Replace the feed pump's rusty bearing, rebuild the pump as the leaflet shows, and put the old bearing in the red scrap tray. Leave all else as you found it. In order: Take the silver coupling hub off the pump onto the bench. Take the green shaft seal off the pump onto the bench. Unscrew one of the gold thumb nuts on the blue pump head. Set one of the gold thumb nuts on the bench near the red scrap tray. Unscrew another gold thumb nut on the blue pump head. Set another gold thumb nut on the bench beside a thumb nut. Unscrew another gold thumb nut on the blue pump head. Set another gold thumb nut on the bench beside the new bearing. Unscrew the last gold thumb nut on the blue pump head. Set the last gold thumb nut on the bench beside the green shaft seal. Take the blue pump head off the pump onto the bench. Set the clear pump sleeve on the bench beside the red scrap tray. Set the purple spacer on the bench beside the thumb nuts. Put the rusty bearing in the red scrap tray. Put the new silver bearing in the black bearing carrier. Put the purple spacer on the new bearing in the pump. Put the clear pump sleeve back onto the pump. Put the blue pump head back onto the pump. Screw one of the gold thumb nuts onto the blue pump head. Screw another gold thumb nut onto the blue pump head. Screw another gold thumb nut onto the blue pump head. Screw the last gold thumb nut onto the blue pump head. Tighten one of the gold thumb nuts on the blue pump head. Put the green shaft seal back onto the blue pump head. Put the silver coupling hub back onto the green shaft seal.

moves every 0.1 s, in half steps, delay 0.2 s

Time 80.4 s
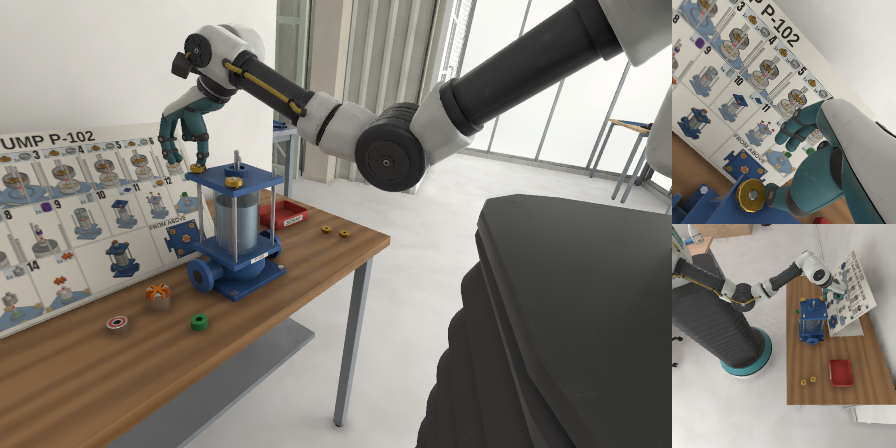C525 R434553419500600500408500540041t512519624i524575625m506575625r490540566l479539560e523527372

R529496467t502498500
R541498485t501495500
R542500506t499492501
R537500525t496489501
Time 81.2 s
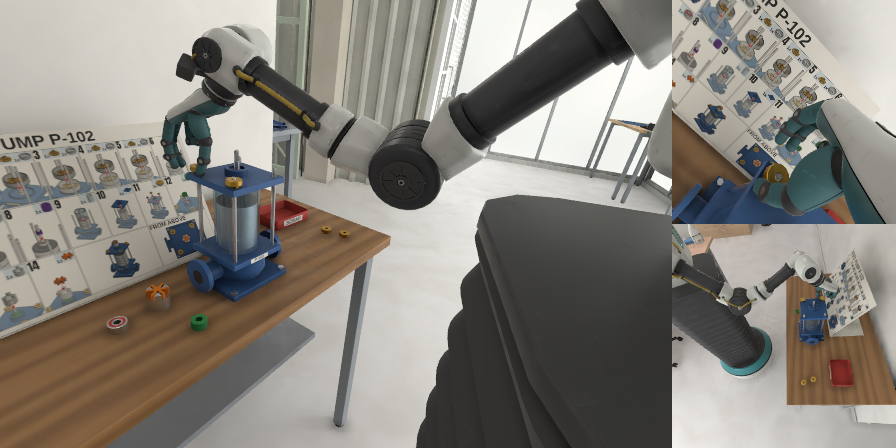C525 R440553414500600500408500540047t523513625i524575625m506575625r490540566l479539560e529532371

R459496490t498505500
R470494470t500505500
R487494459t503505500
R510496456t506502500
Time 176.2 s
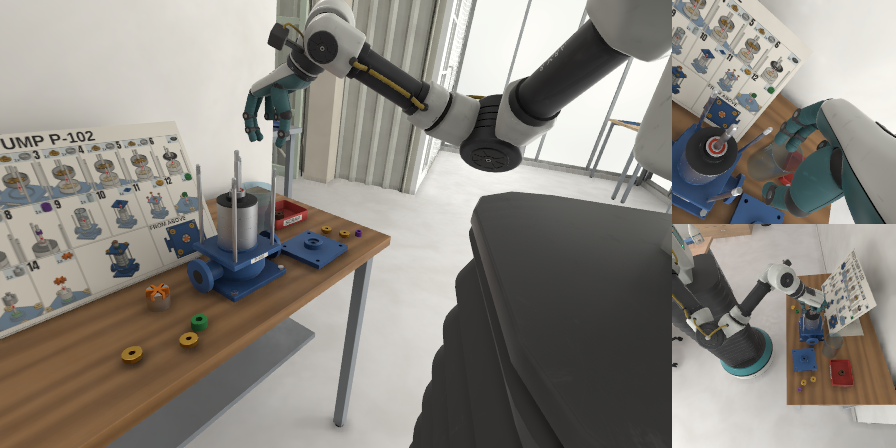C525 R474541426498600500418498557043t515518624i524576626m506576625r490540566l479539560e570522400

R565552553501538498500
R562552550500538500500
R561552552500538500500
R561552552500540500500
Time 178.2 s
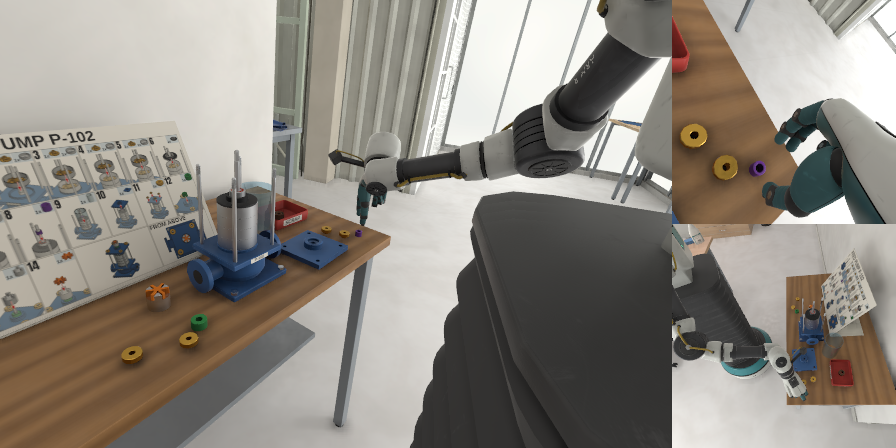C525 R528596472499600500505500600042t515518624i524576626m506575625r490540566l479539560e587524396

hold
hold
hold
R498494499
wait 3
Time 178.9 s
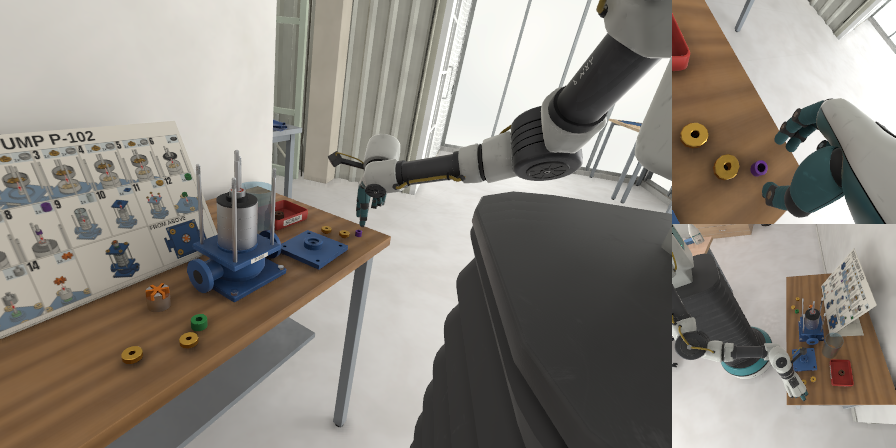C525 R528596472499600500505500600042t515518624i524576626m506575625r490540566l479539560e586525395

R498510499t500505500i500494500m500495500
R499526502
R500540500498500499500m500496500
R498542499t501504499i500497499m500498499l500500499
R498534496t500501500i500500499m500499500l500499500
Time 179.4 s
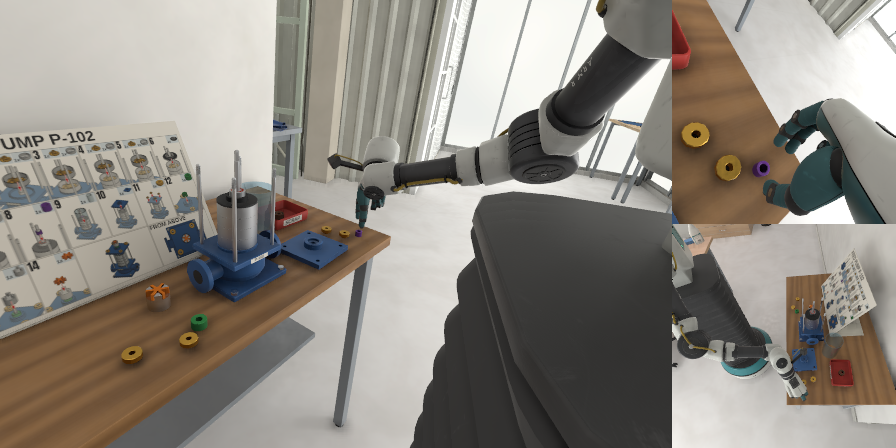C525 R527599473499600500505500600035t515522624i524571626m506572625r490540566l479539560e584527394

R500522497t500503500i500498500m500498500r500500499l500500499
R501508498t501508499i499496500m500496499r500500497l500500498
R500500497t500499500i500501500m500501500r500500501l500500501
Rr500500501l500500501
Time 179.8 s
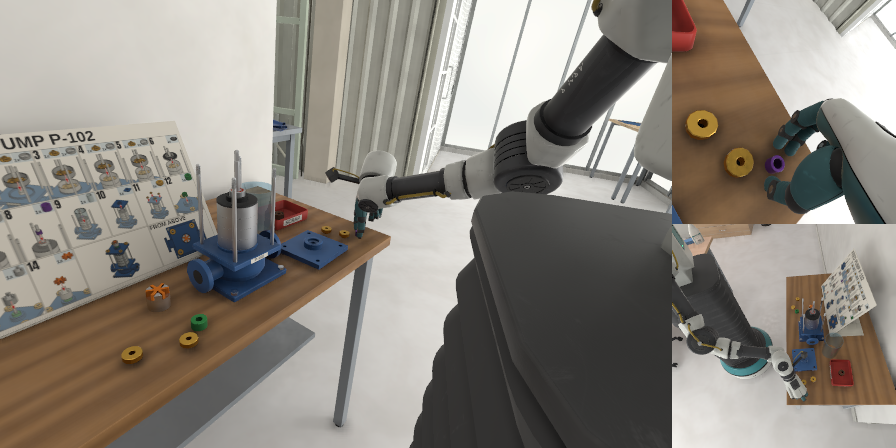C525 R527606473500600499505501600030t515524624i524569625m506570625r490540566l479539559e579531391

Ri501504501
hold
Rt500511500i500490500m500489500
Ri500488500
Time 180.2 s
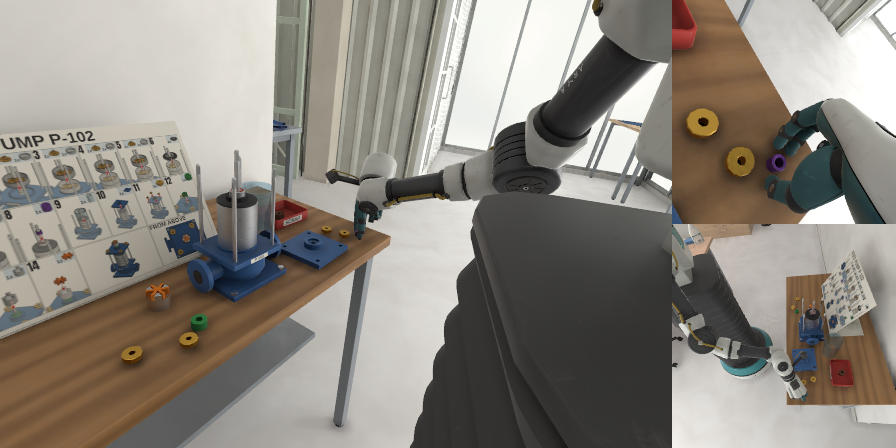C525 R527607472500600500505500600030t515525624i524569625m506570625r490540566l478539559e578531391

Rt500511500i500491500m500489500
R500498497500502500500t500503500i500494500
R500500497t501501499i499497498m500500499
Rt501506498i499495498m500500499r500500498l501500498
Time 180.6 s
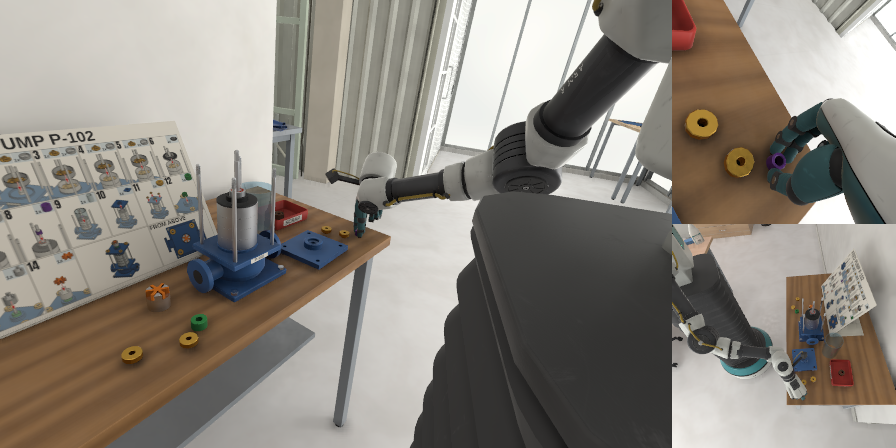C525 R527607473500600500505500600012t515533624i524561626m506559625r490540566l478539559e578531391

R500500497500498500500t502511496i498494497m500498498r500500497
Rt502510497r500500497l501500497
Rt502510497i499493498m500496499r500500497
Rm500497499r500500497l501500498
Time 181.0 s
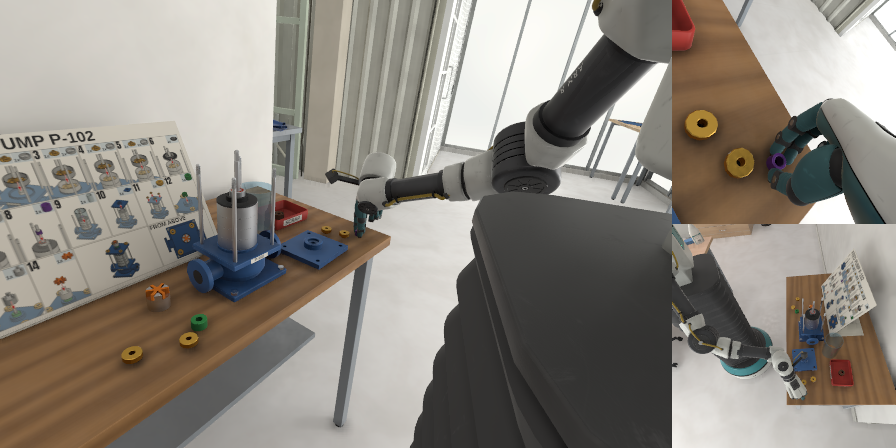C525 R527607473500600500506500600010t515534624i524560625m506558624r490540564l479539558e578531391

R500490497r500500497l500500498
R500480497r500500497l500500498
R497460497t502508498m500499500l500500498
R495442493500496500500t501506498i499493498r500501498l500501498
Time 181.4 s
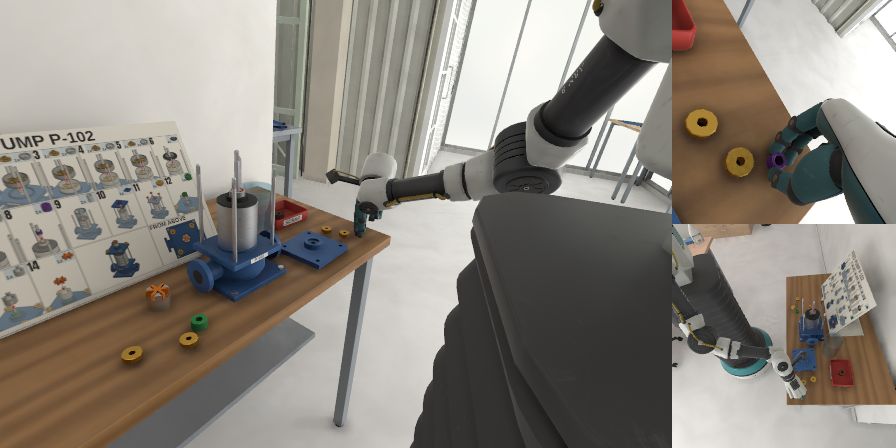C525 R527607473500600500505500600009t515535624i524560626m506556624r490540561l479539555e579531391

R483428483500488500500
R467420471498482499500i498493498r500501498l500501499
R453416459498476499500t502508498r499501499l500501499
R445416450500470500500t503510498i498493498r499501499l500501499
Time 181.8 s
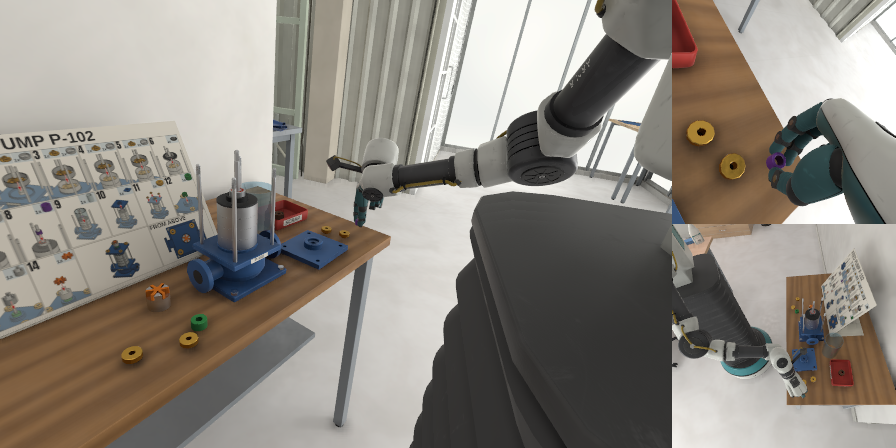C525 R526597471500600500502500600009t514534624i525560626m506557624r490541558l479540553e586526395

R439422445500466500500t503510497m500498499r500501499l500501499
R434424442500464500500t502510497i499491497r500501499
R433428443498462499500m500497499r500501499
R434432444498462499500i498490497
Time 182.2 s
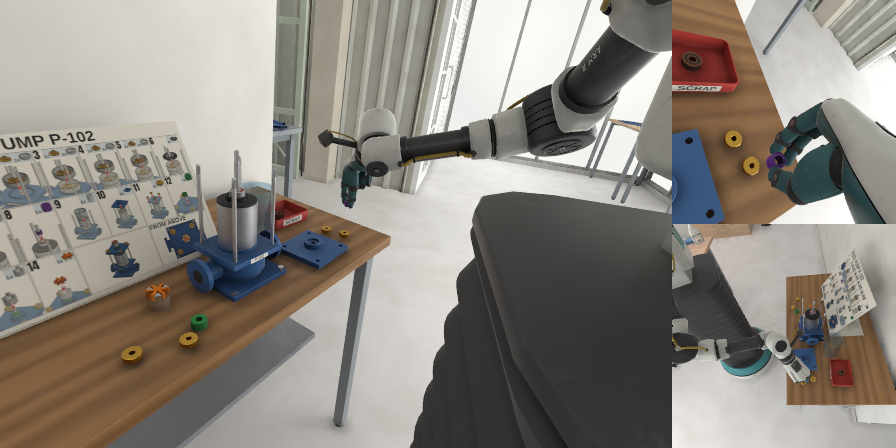C525 R516581462500600501482499598009t515535624i524560626m506556624r490542557l478541551e592515402

R436436446499462502500
R436438446499462502500t502508498i498492498m500499500
R436438443500460500500t502507499
R434440444500460500500m500500499
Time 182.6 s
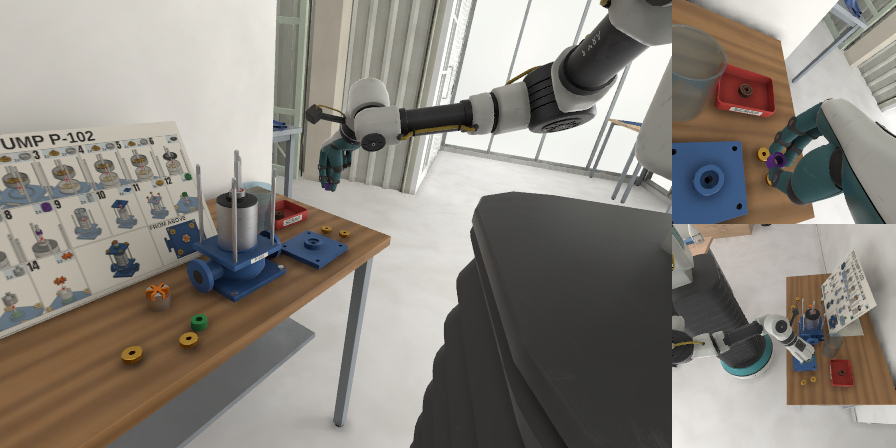C525 R503568451500600501458500591008t515535624i525560626m506556624r490543556l478542551e591507406

R434442442500462500500m500500499
R431444442499462502500
R429444438499462502500
R425442437500462500500
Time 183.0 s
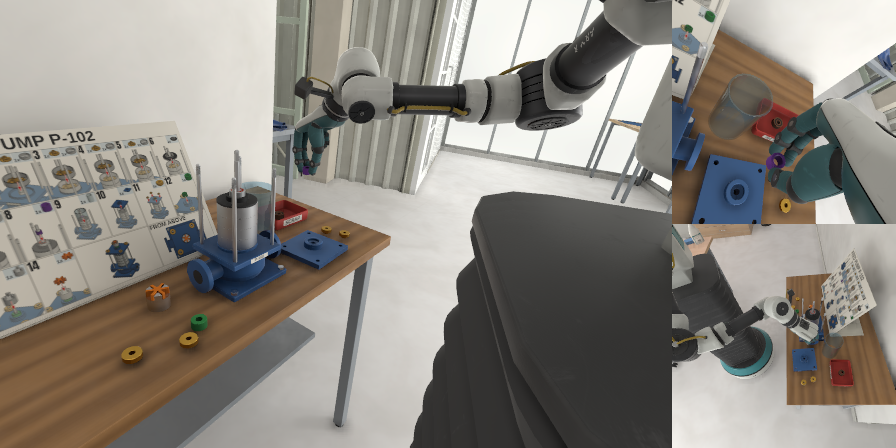C525 R491557442500600501437499577009t515534625i525560626m506556624r490543556l478542551e586509406

R426444435500466500500
R429448438500470500500
R436456443500474500500
R444464452500480500500
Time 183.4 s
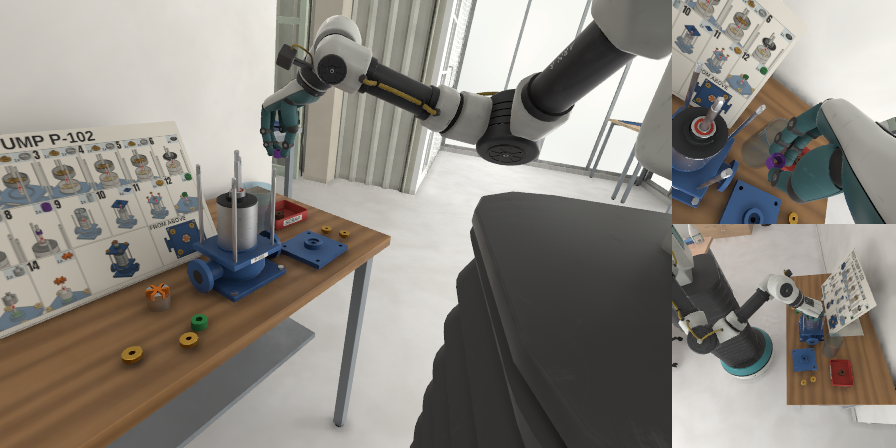C525 R475545428500600500417500556009t515534625i525560626m506556624r490543556l478542551e571523399

R453472459500486500500t503508497m500500501
R464482465500490500500
R476494476502494501500
R489506486
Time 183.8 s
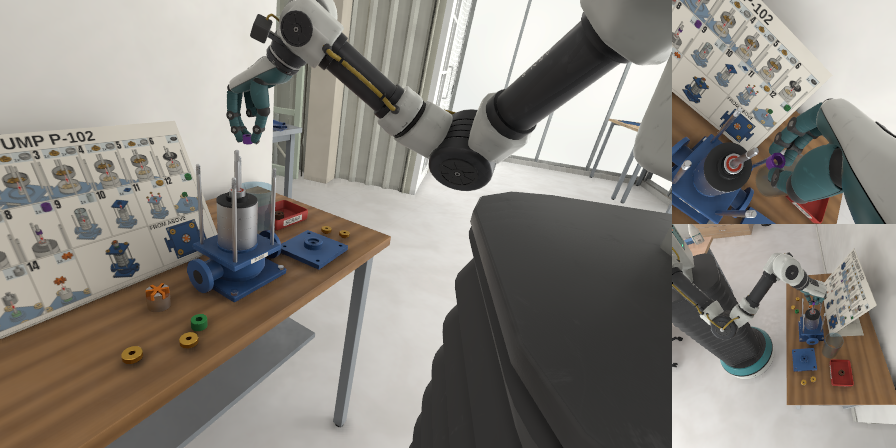C525 R463538418500600500410500543009t515535624i525560626m506556624r490543556l478542551e552530389

R498508496
R501504498
hold
R501498496500498500500
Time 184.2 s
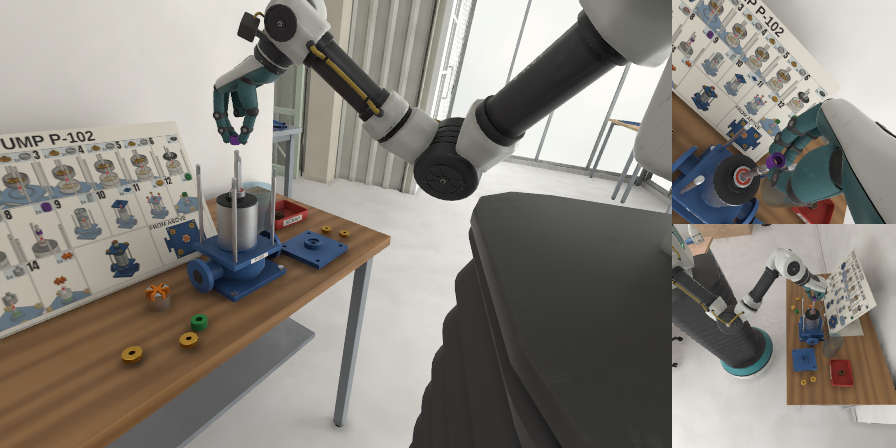C525 R460539415499600500409499541009t515535624i525560626m506556625r490543556l478542551e548533385

R501496496t503508498i498491497m500499499
hold
hold
hold
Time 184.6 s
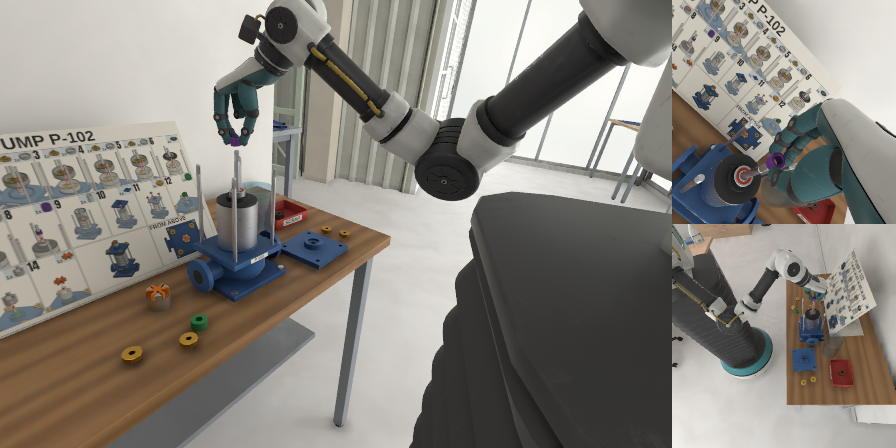C525 R460539415500600500408499540009t515535624i525560626m506556625r490543556l478542551e548533385

hold
R503498497
hold
hold
hold
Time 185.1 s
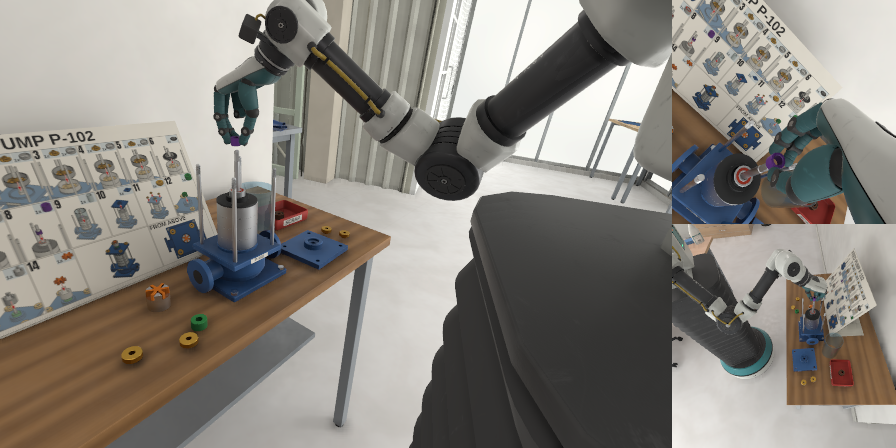C525 R460539415499600500408499540009t515534624i525560626m506556624r490543556l478542551e548532385

R501500498
R503504500499500502500
R503510500
R501512498
R500514497m500501501
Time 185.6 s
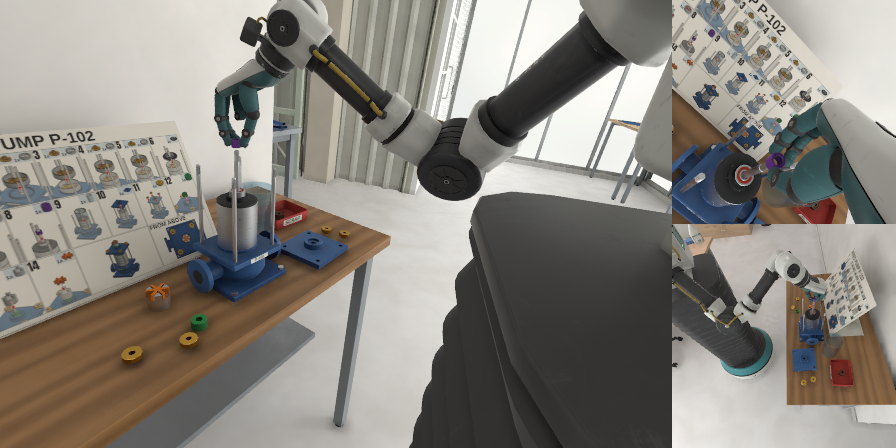C525 R460540415499600500408499540009t515534624i525560626m506556624r490543556l478542551e549533386

R501518496
R501528496
R503542497t502509498m500499500
R501550498t502509497
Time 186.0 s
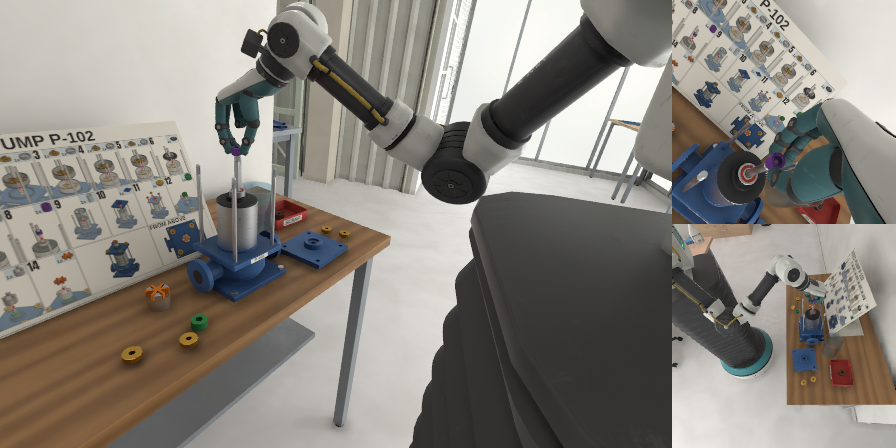C525 R460544415499600500408499540009t515534624i525560626m506556625r490543556l478542551e550534385

R501554498t502510497i497490496
R500548497
R500540497
R501528496
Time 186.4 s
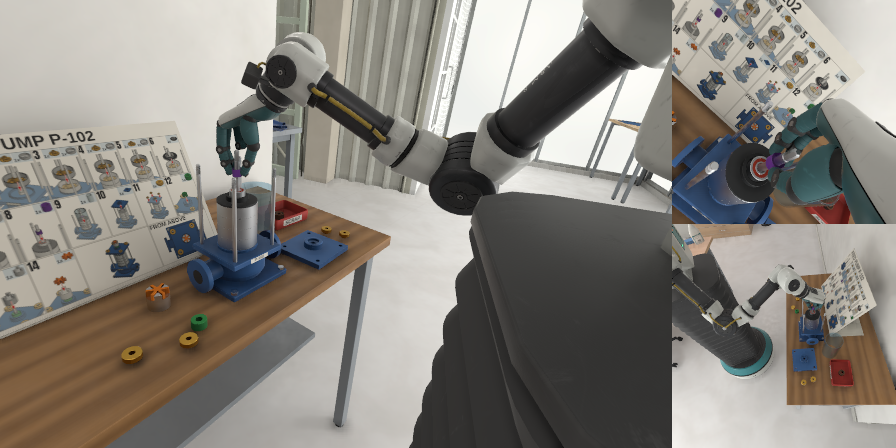C525 R461555415499600499408499540008t515534624i524560626m506556625r490543556l478542551e553537382

R503516497
R501506498
Rt503508498i499491497
Rt503509497
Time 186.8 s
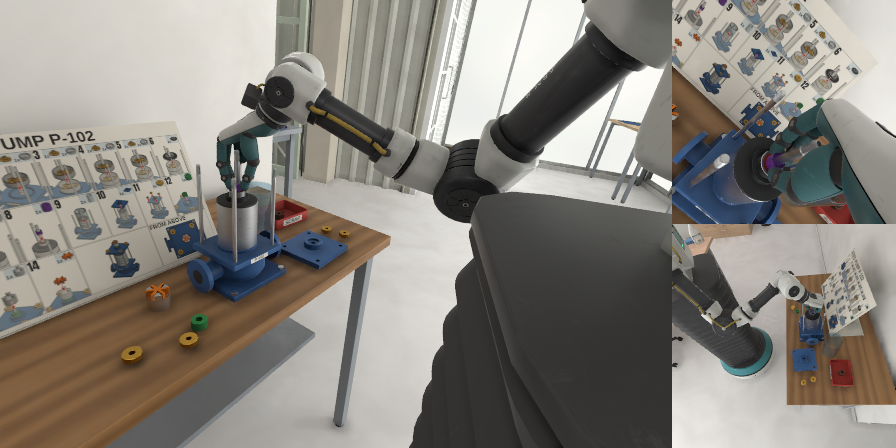C525 R460560415499600500408499540008t515534624i524560626m506556625r490543556l478542551e554539379

Rt503511497i498491497m500500499
Ri498490497
Rt501506499i499495499
R501500498498500499500t500499500i501500500m500500501
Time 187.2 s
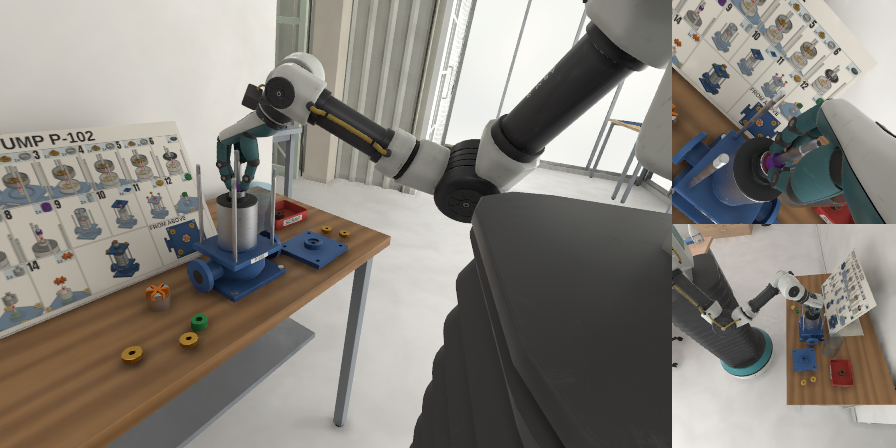C525 R460560415498600500408499540008t515534624i524559626m506556624r490543556l478542551e554539379

Rt500498500i500502500m500502501
Rt500496500i500504500m500504501
R500492497t500490500i500510499m500513500r500499502l500499501
R501478496t500479500i500522499m500525500r500497503l500499503
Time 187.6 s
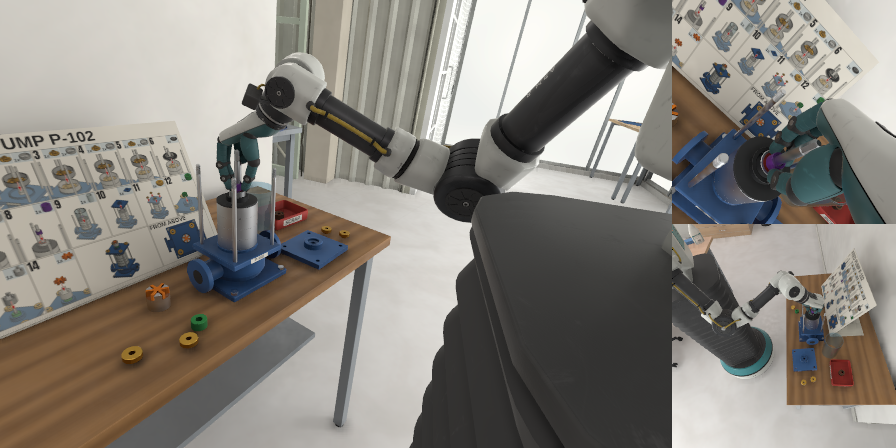C525 R461560415499600499408499540012t515532624i525561626m506556625r490543556l478542551e554538380

R500458497t500470500i499532499m500536499r500498506l500499503
R500438497t501468499i499534499m500537500r500499504l501499505
R500426497t500476498r500500503
R500422497m500511500r500500502l500500503
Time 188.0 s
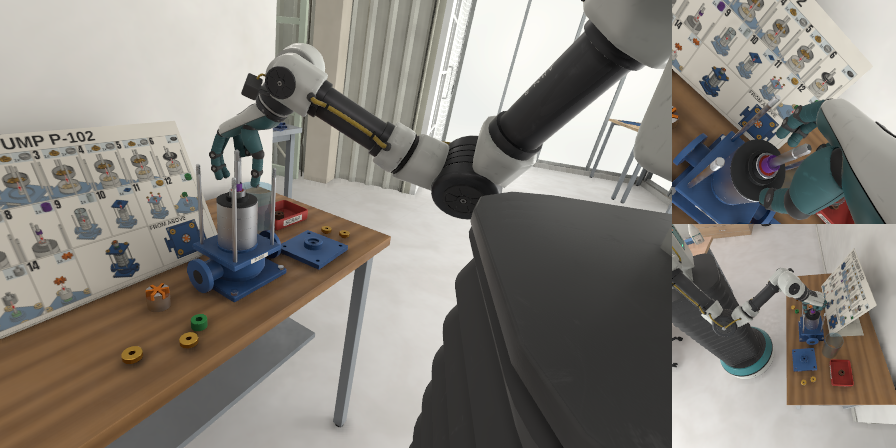C525 R461556415499600499408499540069t515506625i524590626m506589625r490540561l478540554e554538381

R500426500m500502500r500500502l500500502
R500436503r500500502
R501456514r500500502
R502476532r500500502l501500501
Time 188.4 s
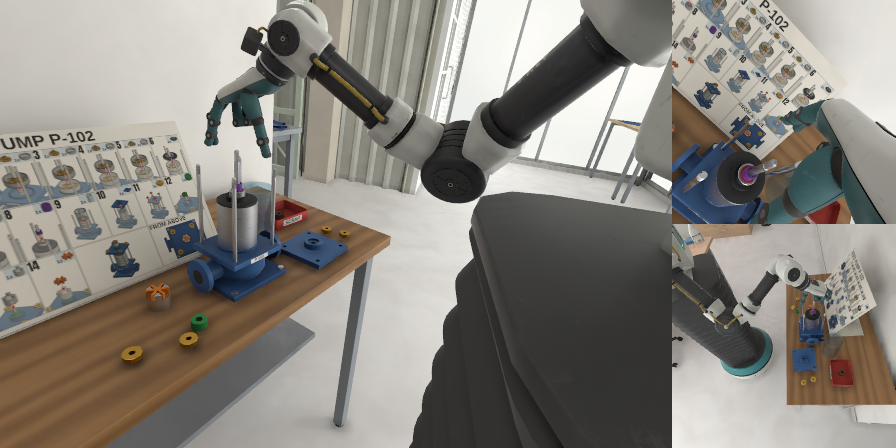C525 R460541415499600499408499540096t515488623i524605624m506606625r490540564l478540558e550533385

R503500551500502500500
R503520569l500499501
R503538582
R504552588501500498500
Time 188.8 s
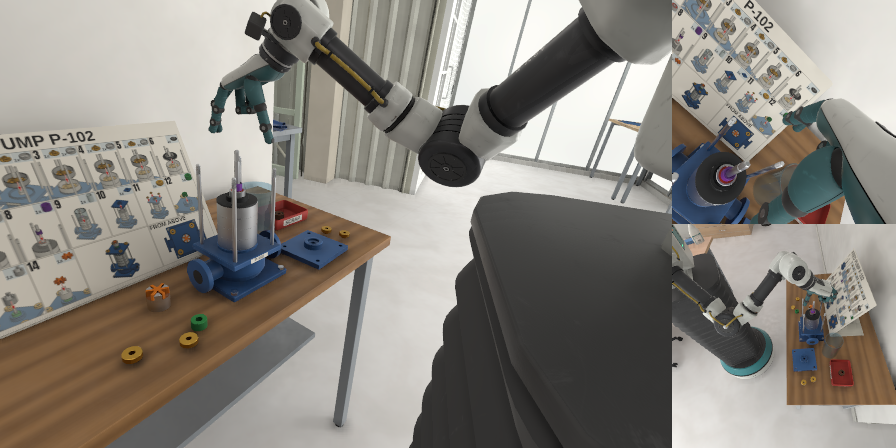C525 R461538423499600499409500541096t515488623i524605624m506606625r490540566l479540559e550529390

R502560587
R503566585503502500500
R502564577
R501560565
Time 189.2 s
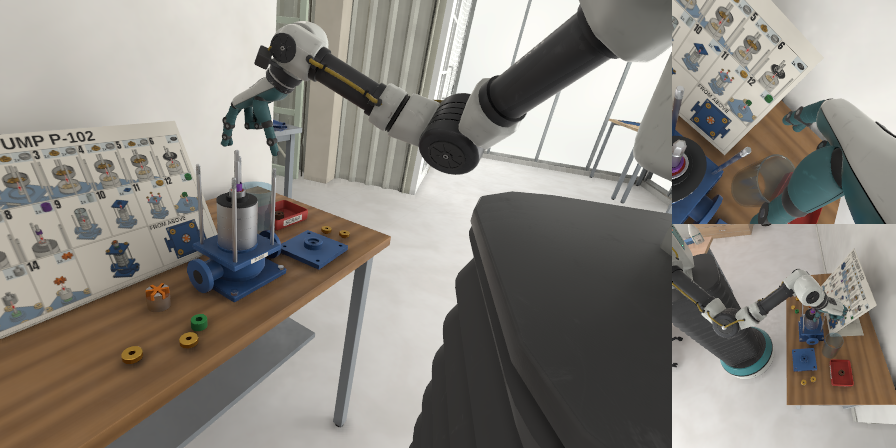C525 R461550441500600499409501541096t515488623i524605624m506606625r490540566l478539560e550525394

R501552550
R502548532503500500500
R502538517
R502526504
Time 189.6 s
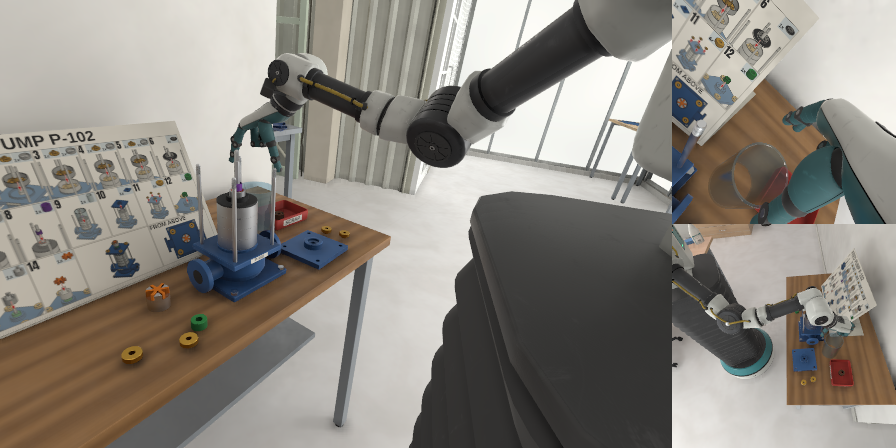C525 R461562454500600499409501542096t515488623i524605624m506606625r490540566l478539560e545522394

R501514498
hold
hold
hold
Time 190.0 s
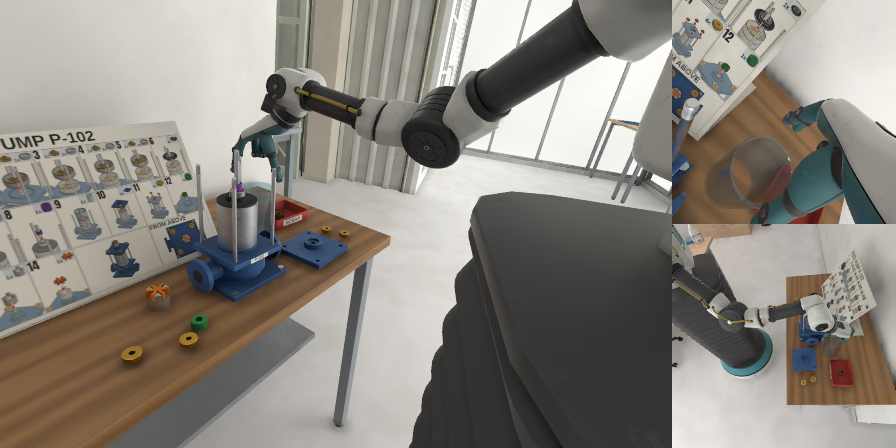C525 R461568456500600500409500541096t515488623i524605624m506606625r490540566l478539560e543523393

R503510497
R503524500
R503538500
R503538500
R503532497502500501500
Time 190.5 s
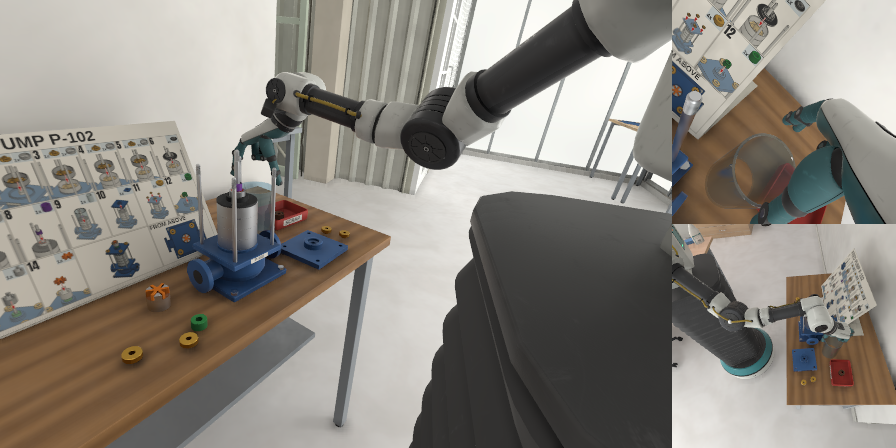C525 R461570456500600500409500541096t515488623i524605624m506606625r490540566l478539560e542523393

R503520497
R503510497
hold
hold
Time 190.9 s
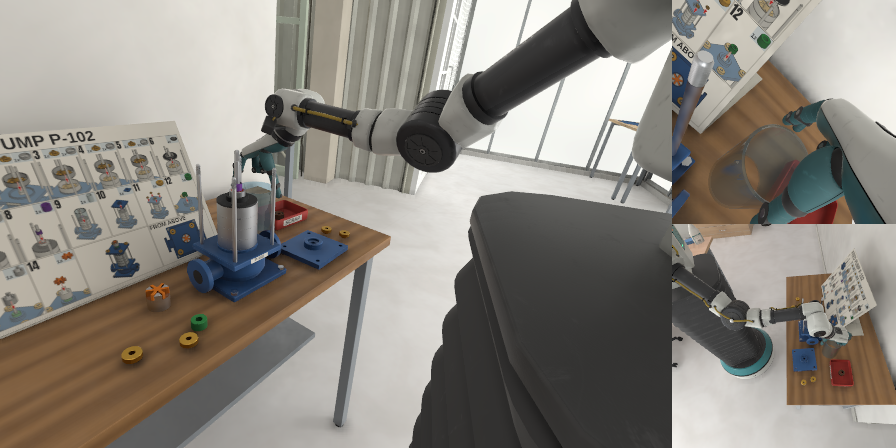C525 R461578456500600500409500541096t515488623i524605624m506606625r490540566l478539560e541524391

hold
R501494496t500511501i500488501m500488500
R503494497500498500500t500512501
R503494497t500512501i500488500m500488500
R503494497500500500500t500501501i500502500m500501500
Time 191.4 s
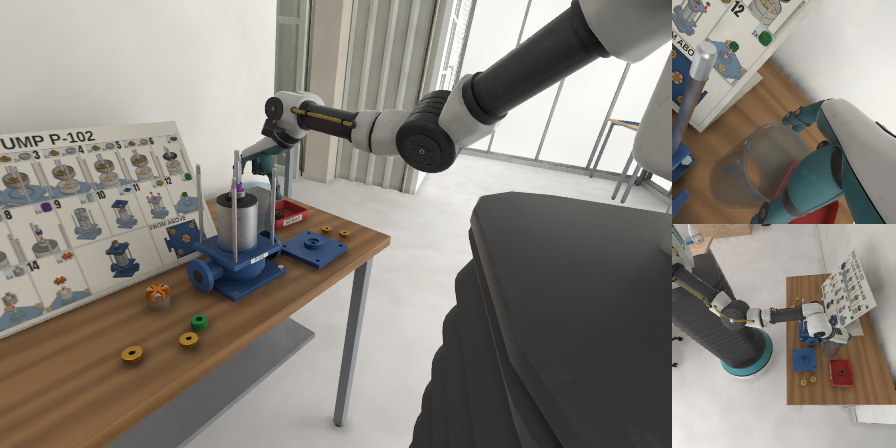C525 R461578456500600500409500541096t515491624i524602626m506603625r490540566l478539560e541524391

Rt500506502i500500501m500500501r500501498l501501498
Rt501513502i499496501m500497500r500500497
Rt501514501m500494500r500500497l501500497
R501494498i500493501m500494500r500500497l501500497
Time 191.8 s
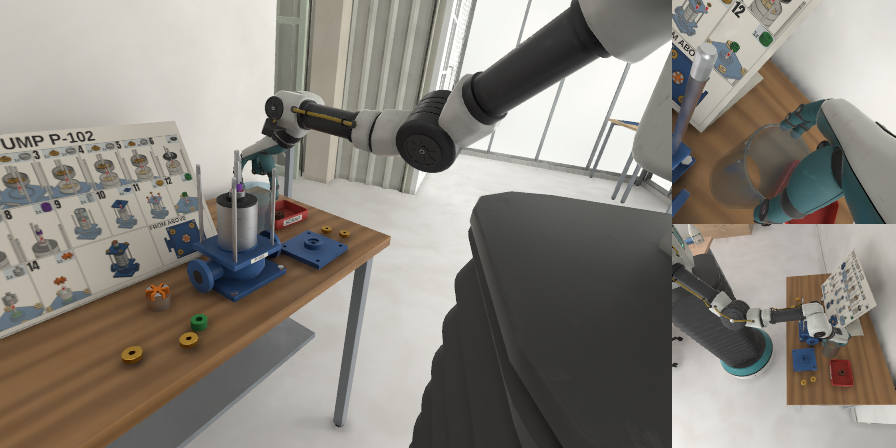C525 R461578456500600500409500541084t514498625i524596626m506596626r490540565l479539559e541524391

R501482498i500492501m500493500r500500497
R503468497r500500497l500500498
R503456497t500512501r500500497l500500498
R503452497
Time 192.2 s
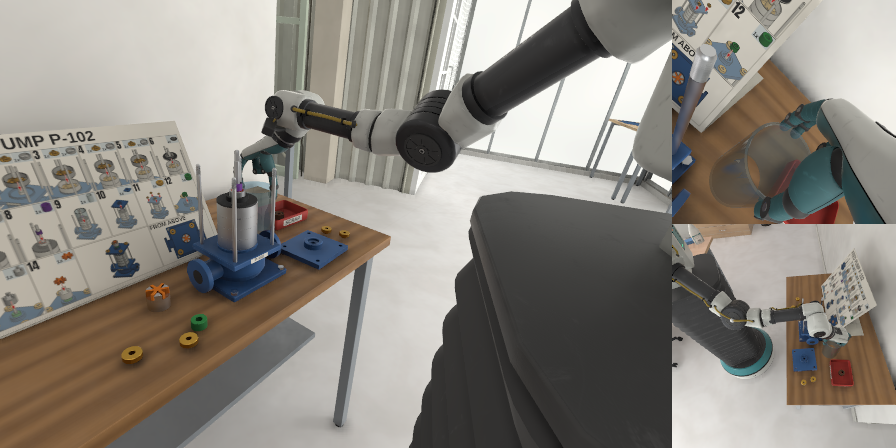C525 R461577456500600500409500541081t515500625i524596626m506595626r490540561l479540556e541524391

R503458497i499493501r500501498l500501498
R503470497
hold
R501490498t500512501r499501499l500501498
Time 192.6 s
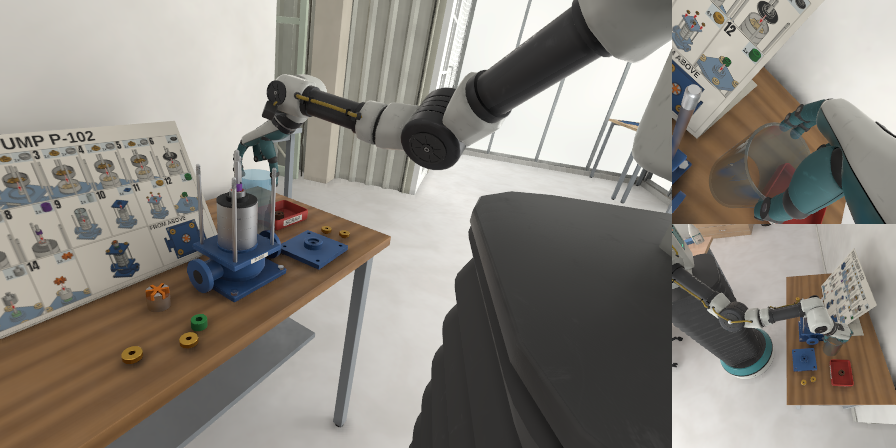C525 R461570456500600501409500541081t515500625i524595626m506595626r490540559l479540554e543523393

hold
hold
Rr500501499
R503488497
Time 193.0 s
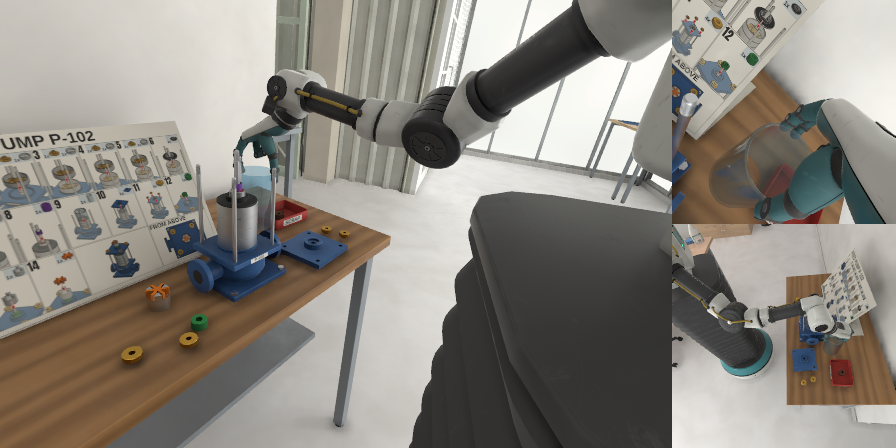C525 R461568456500600500409500541081t515500625i524596626m506595626r490541557l478541551e543523393

R503474497
R505454494
R509436492
R516418487
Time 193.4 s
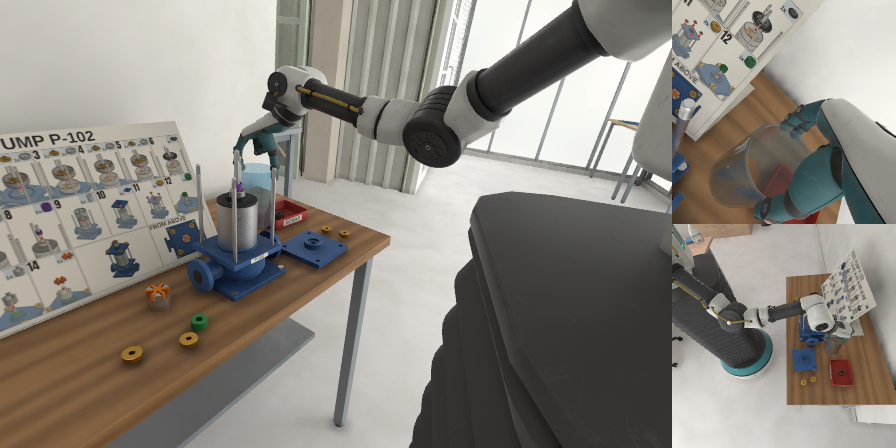C525 R461565456500600500409500541081t515500625i524595626m506595626r490542556l478541551e544522394

R522400482
R529390474
R535388466
R538390456
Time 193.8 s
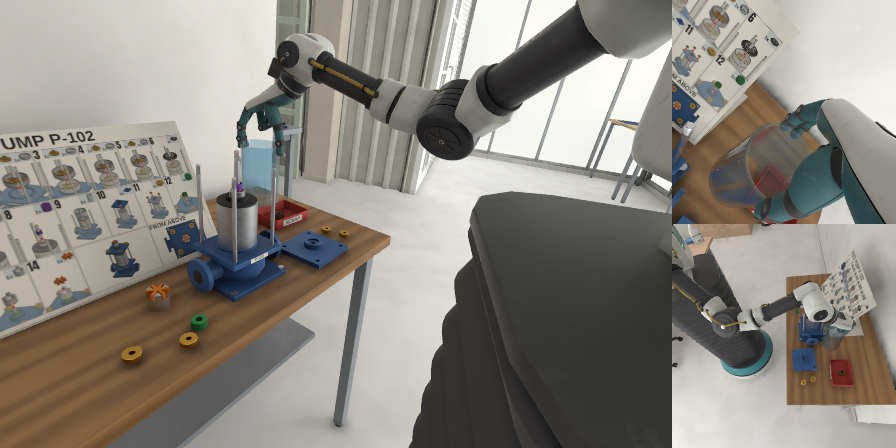C525 R465549454500600501409500541081t515500625i524595626m506595626r490542556l478541551e550520398

R539394449
R533398440
R527400432
R513406420
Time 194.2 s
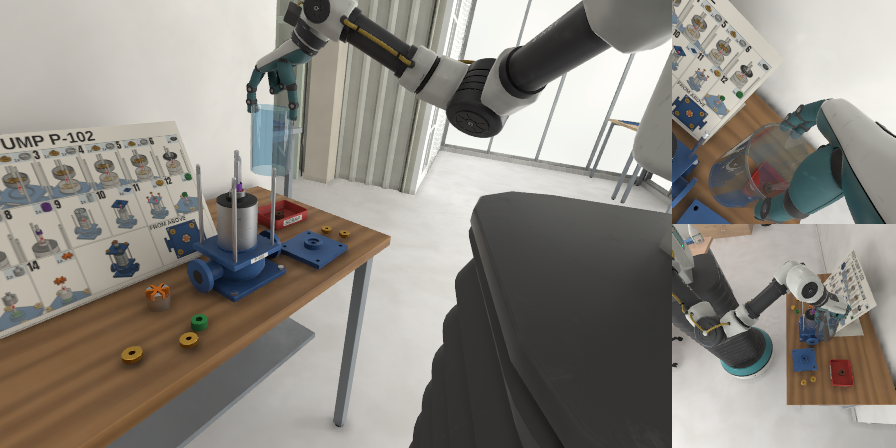C525 R472528446500600501409499541081t515500625i524595626m506595626r490542556l478541551e562511406

R497414415
R477428414
R457446419
R445466428
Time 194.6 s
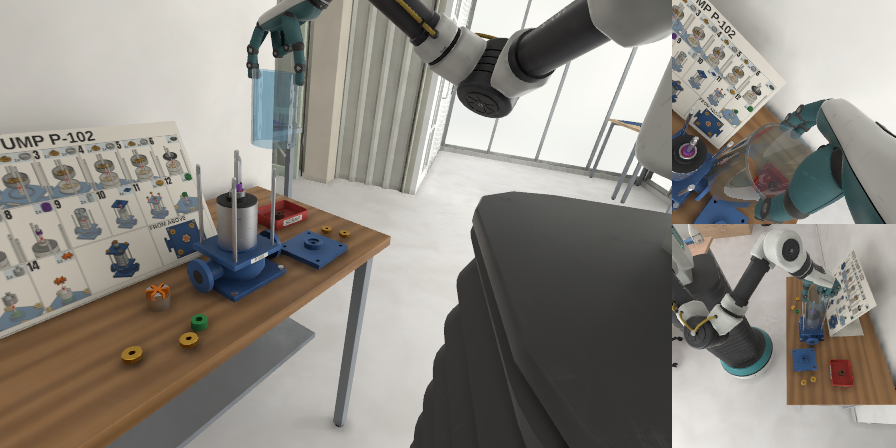C525 R474511430500600501409499541081t515500625i524595626m506595626r490542556l478541551e566504411

R443486441498498499500
R452504454
R470522470t499512501i500493501m501494500r500501499
R486538486
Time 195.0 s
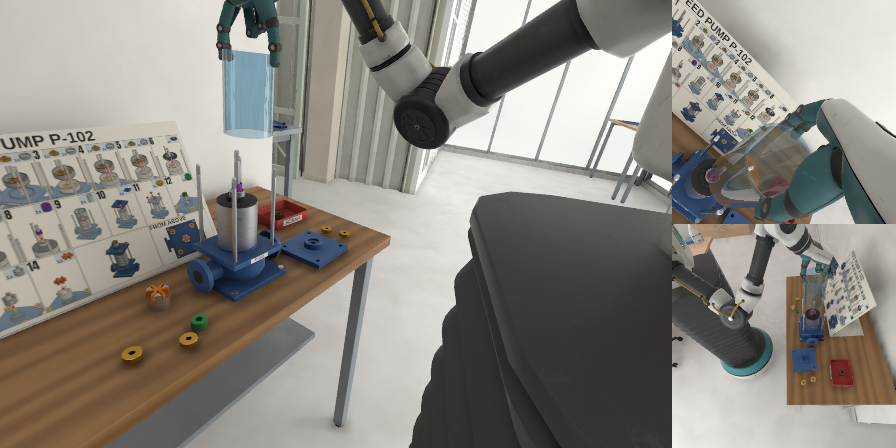C525 R464506417500600500409500541081t515500625i524595626m506595626r490542556l478541551e540516397

R497550495
R500558497
R501560496
R499558494
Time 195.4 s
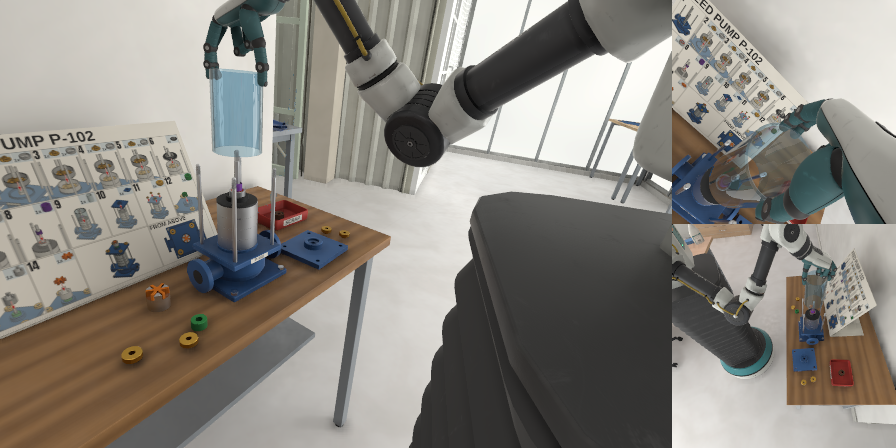C525 R461513415500600500409500541081t513500625i524595626m506595626r490543556l478541551e536522390

R501552496
R501542496t502512501
R503530497
R501516498
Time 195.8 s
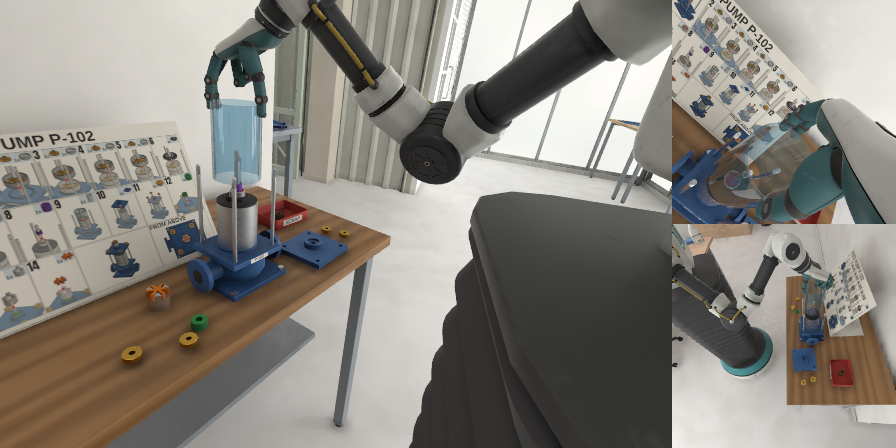C525 R460525415500600500409500540081t513500625i524595626m506595626r490543556l478541551e542527388

R501506498
hold
hold
hold
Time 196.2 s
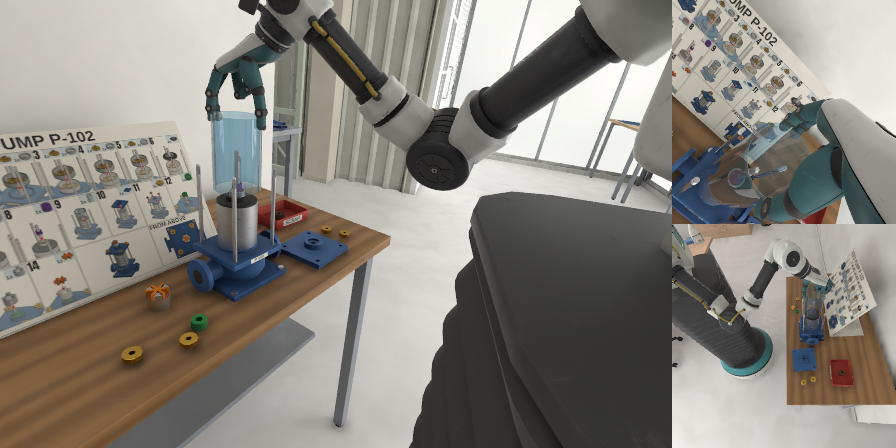C525 R460531415500600500409500541081t515500625i524595626m507595626r490543556l478541551e545529387

R501504496
R500514497503500500500
R500520497
R500520497
R503516497
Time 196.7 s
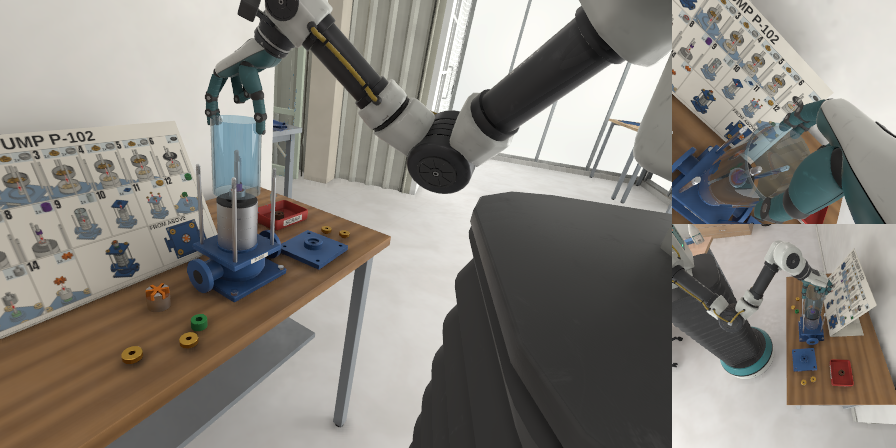C525 R460532415500600501409500540081t515500625i524595626m507595626r490543556l478541551e545530386

R501514498
R501520498
R501530496
R501538496
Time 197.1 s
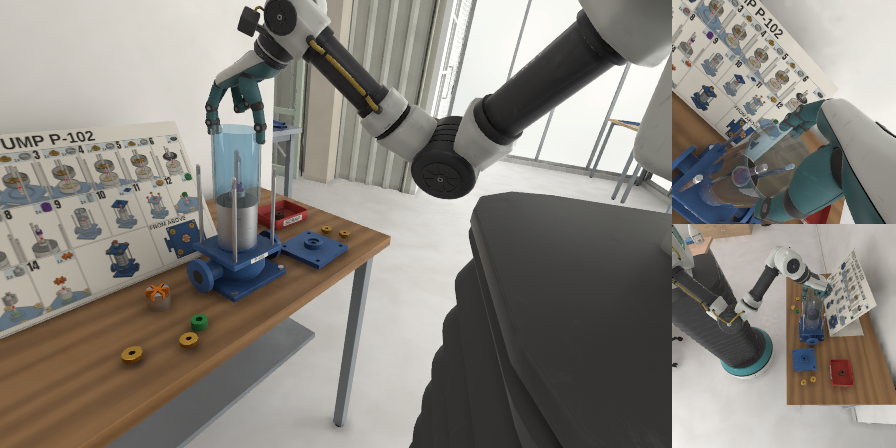C525 R460537415500600501409500540081t515500625i524595626m507595626r490543556l478541551e547532385

R503546497502500501500
R503550497
R501550498
R500548497
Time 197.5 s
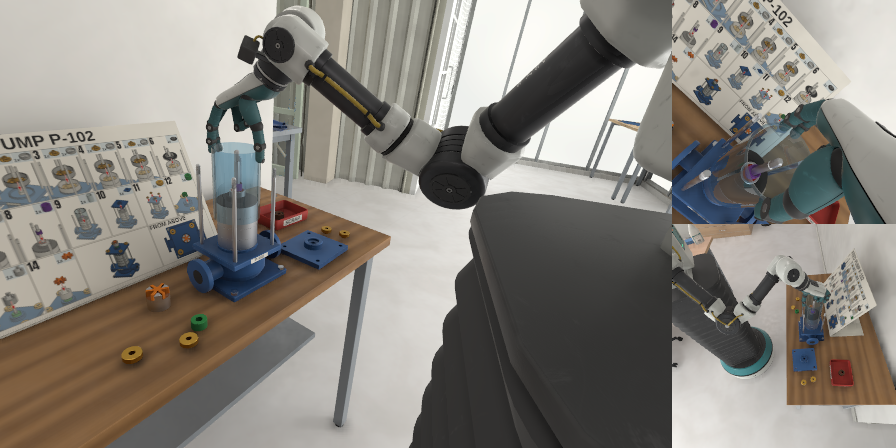C525 R460546415500600502409499541081t515500625i524595626m507595626r490543556l478541551e549535383

R500546497
R501534496
R503524497
R503516497
